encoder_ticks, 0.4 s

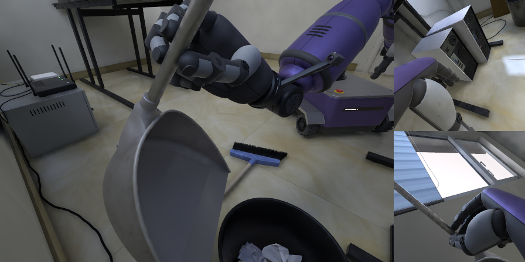R joints 90 1 127 60 -93 68 64, 937 -933 612, 85 -52 11, -47 -64 61, 11, tips 29 65 218, 41 103 219, 10 100 218, -18 75 98, -39 73 89. L joints 12 -1 -59 128 142 99 -138, 451 -39 386, 0 0 -100, -100 0 0, 168, tips 26 18 216, 37 -182 218, 7 -183 219, -22 -184 213, -49 -181 180. Torso joints 120. Camera 1179 -926 656, -83 3 -55, 5 100 -2
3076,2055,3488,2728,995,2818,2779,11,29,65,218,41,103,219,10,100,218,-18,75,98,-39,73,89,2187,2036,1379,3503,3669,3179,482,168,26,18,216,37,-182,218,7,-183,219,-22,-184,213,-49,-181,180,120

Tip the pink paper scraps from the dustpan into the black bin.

3037,2114,3505,2701,1000,2794,2858,0,28,100,204,38,88,213,10,88,212,-17,75,98,-38,73,89,2187,2037,1379,3502,3669,3179,483,168,26,18,216,37,-182,218,7,-183,219,-22,-184,213,-49,-181,180,121
